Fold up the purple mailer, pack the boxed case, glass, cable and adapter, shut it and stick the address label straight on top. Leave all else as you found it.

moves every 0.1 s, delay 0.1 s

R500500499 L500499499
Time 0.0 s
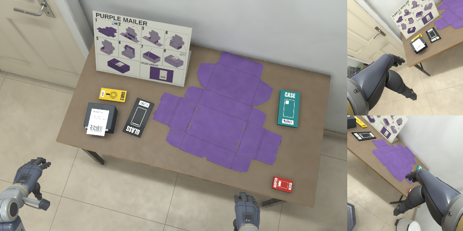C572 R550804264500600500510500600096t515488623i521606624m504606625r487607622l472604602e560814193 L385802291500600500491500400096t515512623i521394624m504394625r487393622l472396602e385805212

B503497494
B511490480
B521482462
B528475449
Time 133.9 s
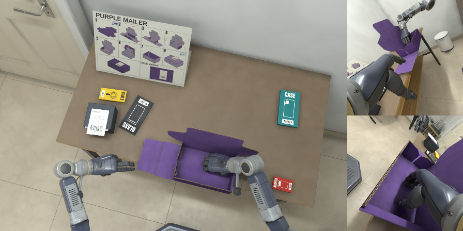C572 R540871312500600500403500524047t515516624i521577625m504577625r487578622l473580610e598834240 L441864310543590509412544483096t515512623i523395625m507393625r490460566l479461560e416850236

Ri501501501 L493545499502500490500
L499542501501500496500
L506534501e501500502
Rt498501501i500501500 L514522501
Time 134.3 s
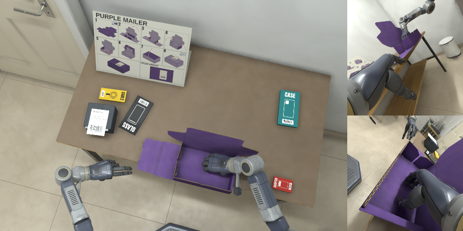C572 R540871312499600500403499524047t515516624i521577625m504577625r487578622l473580610e598834240 L438884309557582511420558485096t515512623i523395625m507393625r490460566l479461560e419852236

L519509500
L521496499
L517483499
L511469499
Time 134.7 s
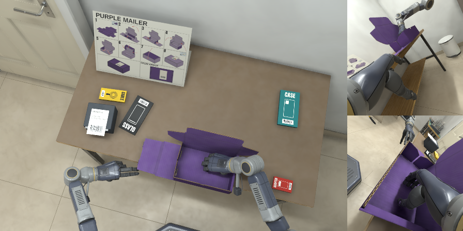C572 R540871312499600500403499524047t515516625i521578625m504578625r487578622l473580610e598834240 L445889310556582511419557485096t515512623i523395625m507393625r490460566l479461560e423854235

L508460499500503502500
L509459500499507504500
L512460502499510507500e480489515
L517461502499512509500e477485520
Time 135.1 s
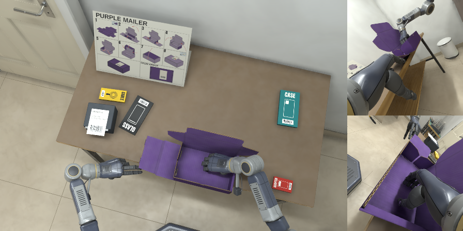C572 R540871312500600500403500524047t515516625i521578625m504578625r487578622l473580610e598834240 L449873309554584508417554488096t515512623i523395625m507394625r490460566l479461560e422854235

L522464503500514510500
L526468507501514510500m499499500
L530471509501514510500
L533475509501514510500
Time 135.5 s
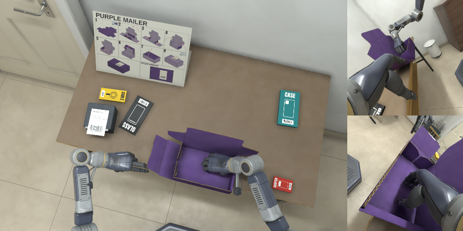C572 R540871312500600500403500524047t515516625i521578625m504578625r487578622l473580610e598833240 L458857311540591498409540506096t515512623i523395625m507394625r490460566l479461560e413846247

L536479507502511510500
L538481505502507510500m500498500
Rt498501500 L539484501502503509500e505484528
L541486498502501507500e507488523
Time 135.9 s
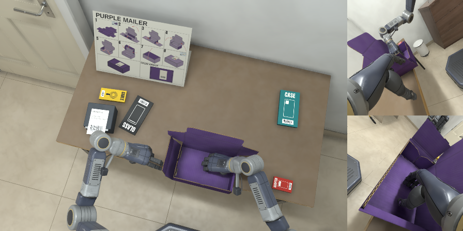C572 R540871312500600500403500524047t515516625i521578625m504578625r487578622l473580610e598833240 L473847315524597494406525523096t515512623i523395625m506394626r490460566l479461560e412837264

L531490497502500504500m500499499e507493516
L515496498
hold
Ri500499500
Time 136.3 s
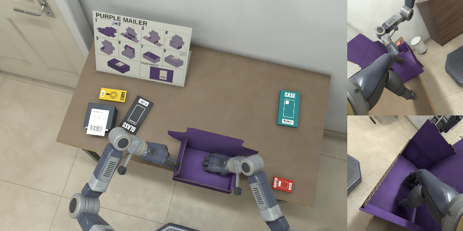C572 R540871312500600500403500524047t515516624i521578625m504578625r487578622l473580610e598834240 L485843314517599496404517524096t515512623i523395625m506395625r490460566l479461560e415833271

hold
Lm500498500
Rt498501499
hold
Lm500499500
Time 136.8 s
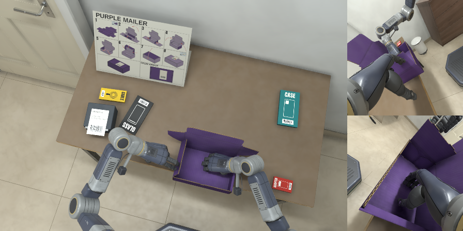C572 R540871312500600500403500524047t515516624i521578625m504578625r487578622l473580610e598834240 L485843314517598496405518524096t515512623i523395625m506394625r490460566l479461560e415834271

Lr500500503
Li499499500m499499500r499501521l502504510
Rt498502501 Li498499500m498499500r496476549l499493535
Lr497448552l495462547
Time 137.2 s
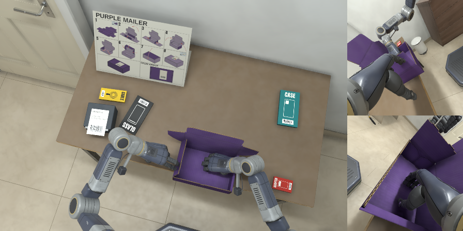C572 R540871312499600500403499524047t515515623i521577625m504577625r487578622l473580610e598834240 L485843314517598496405518524096t515512623i523395625m506394625r490461572l479462562e415834271

Lr498440532l490436532
Lr500459508l493447510
Lr501478498l498472495
Lr500489499l501489494
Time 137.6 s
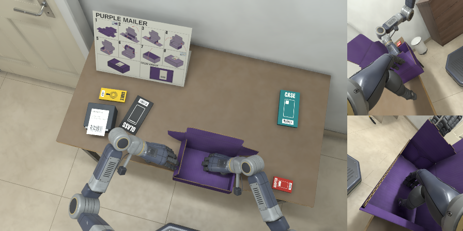C572 R540871312499600500403499524047t515516624i521578625m504577625r487578622l473580610e598834240 L485843314517598496405518524096t515512623i521396625m505394626r487404623l471407608e415834271

Ll501493496
Lm499499499
Ll499495497
hold
Lm499498500
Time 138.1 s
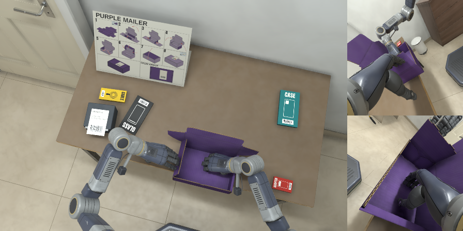C572 R540871312499600500403499524047t515516624i521577625m504577625r487578622l473580610e598834240 L485843314517598496405518524096t515512623i521396625m504394625r487393622l473399604e415834271

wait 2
Ri500501500
Rt498501501
hold
Lm500498500
hold
Ri500499500
Rt499501500 L503501500t500486502i500507501m500507500r500508500l499507504
L509503499499500498500t500481502i500511501m500512500r500512500l500511505
L513505499499500495500m500512500r500511500l500511504
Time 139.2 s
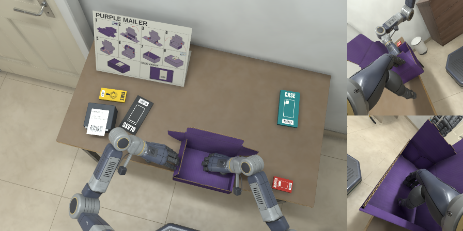C572 R540871312500600500403500524046t515516625i521578625m504577625r487578622l473580610e598834240 L486844314518598496405518524091t515505624i521401626m504398625r487398622l472403606e415834271

L514505499499500495500t500488500i500505498m500512500r500511500l500507502
L513506499499500495500t500495500i500506499m500512500r500511500l500506500
L513507499499500495500t500496500i500509500m500505500r500511500
L513508499498500496500i500504500m500505500r500504500
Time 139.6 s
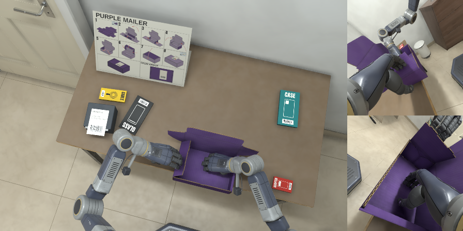C572 R540871312500600500403500524046t515516625i521577625m504577625r487578622l473580610e598834240 L492846314526596494407527524062t515490625i521413626m504414625r487412622l473415609e418837270

Rt498501499 L512508499498500496500t500499500i500499500m500501500r500503500
L511508499499500496500t500493500i500501500m500502500
L511509500499499496500t500487499i499504500m500504500
L510509500499499496500t500501500i499499500m500501500
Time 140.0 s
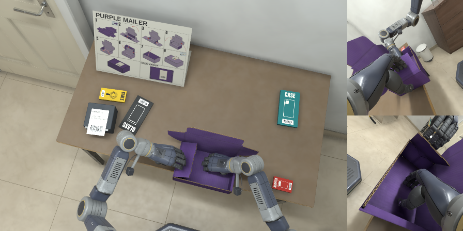C572 R540871312499600500403499524047t515515624i521577625m504577625r487578622l473580610e598834240 L497849314533594491409534523053t515486625i522419626m504417625r487417622l473415609e421840268

Ri500501500 L509509500500500496500
L509508500500500497500i500495500
L508509500499500497500t500503500m500498500
Rt499501501 L507509500499500498500
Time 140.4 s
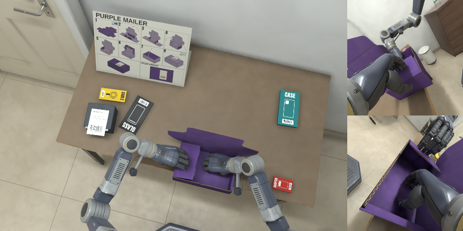C572 R540871312499600500403499524047t515516624i521578625m504578625r487578622l473580610e598834240 L501853314538592490411540522055t515488625i521417626m504419625r487417622l473415609e423843267

L506507500500500498500i500501500m500497501
L504505500i500501500
Lm499498501
hold
